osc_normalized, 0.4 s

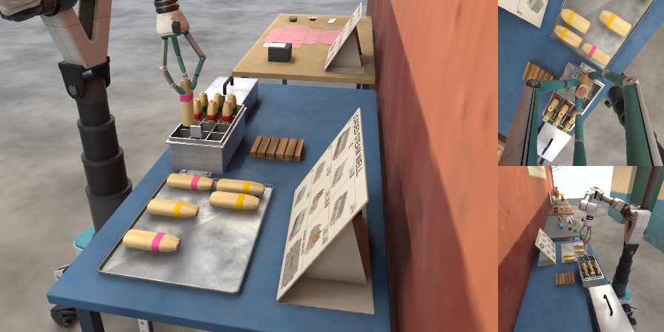R 415 -38 276, 18 4 -98, -95 -25 -19, 31, tips 0 -11 195, 25 7 198, -26 9 198. Base. Camera 1107 -1009 689, -41 77 -49, 89 46 -1

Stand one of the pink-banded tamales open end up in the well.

[-0.227, 0.237, -0.256, 0.014, 0.001, -0.001, 0.82, 0.000, 0.000, 0.000, 0.000, 0.000, 0.000, 0.000, 0.000, 0.000, 0.000, 0.000, 0.000]
